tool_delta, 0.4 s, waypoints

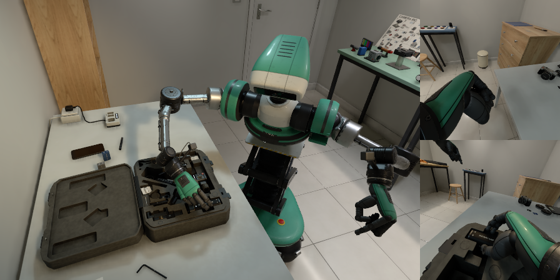R 3 787 707, 55 83 -4, 31 -25 -92, 34, tips 16 22 124, 24 71 125, 7 71 125, -10 43 56, -22 41 51. L 418 634 474, -57 79 -24, -40 0 92, 0, tips 21 -44 80, 17 -48 124, 6 -44 74, -10 -41 66, -22 -39 59. Base. Camera 1615, 1 58 81, 100 -2 0

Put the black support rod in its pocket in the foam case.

R501501498500500500506t500497500i500502500m500503500r500497506l501498504 L500500500t500500500i500500500m500500500r500500500l500500500 B500500500
